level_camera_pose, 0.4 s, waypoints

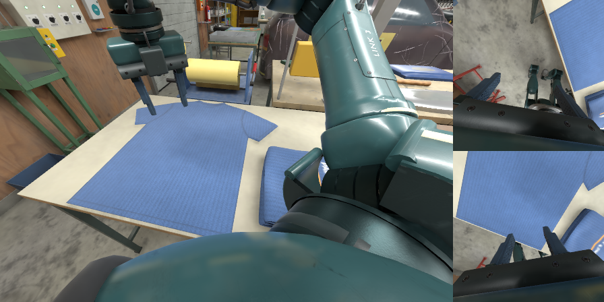R -128 161 306, 1 100 8, 89 -5 45, 59. L -383 106 9, 0 100 0, 79 0 61, 110. Base. Head -38 45. Camera 1249, 0 71 71, 100 0 0
R468540327501600508589495545059 L404527252500600500579500561110 B500500500 E500500

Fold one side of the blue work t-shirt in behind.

R494553349509597524599490504041 L404526252
